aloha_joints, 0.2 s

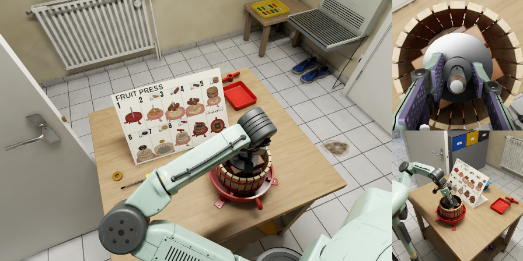R joints -27 106 58 130 -109 -92 -53, 482 -269 188, 17 -25 -95, -84 -54 -1, 36. Torso joints 589. Base. Camera 312 127 857, 42 -44 -80, -76 -65 -4
[-0.467, 1.855, 1.005, 2.272, -1.909, -1.603, -0.919, 0.30, 0.589, 0.000, 0.000, 0.000]

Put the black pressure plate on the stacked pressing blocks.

[-0.467, 1.856, 1.003, 2.270, -1.910, -1.605, -0.918, 0.40, 0.589, 0.000, 0.000, 0.000]
